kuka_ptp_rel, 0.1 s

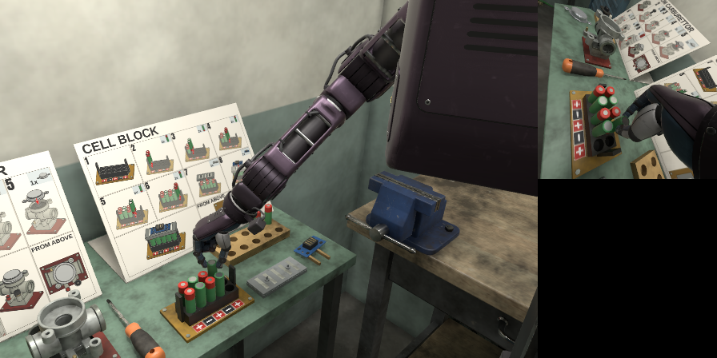R joints 41 48 -93 91 6 -32 71, 431 -166 891, -1 0 -100, 94 35 0, 5, tips 12 27 105, 13 53 106, 6 37 56, -9 34 50, -18 34 45. Torso joints 899. Camera 79 393 1415, 35 -81 -47, -92 -40 2

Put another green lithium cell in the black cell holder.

PTP_REL {A1 -0.41, A2 -0.34, A3 0.19, A4 -0.75, A5 -0.37, A6 0.40, A7 0.14}
GRIP(0.0)
